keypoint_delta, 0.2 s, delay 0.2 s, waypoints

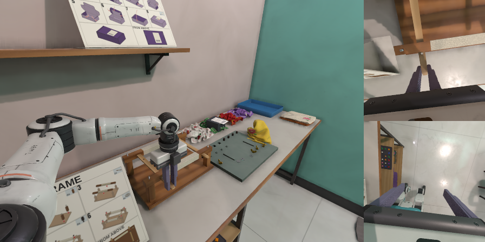R 356 195 27, 0 100 0, 66 0 -75, 128. L -44 487 491, 0 100 0, 75 0 66, 19. Base. Head 49 24. Camera 611, 0 41 91, 100 0 0

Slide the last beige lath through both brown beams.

R501500499 L496500505485500486514500511 B501500500
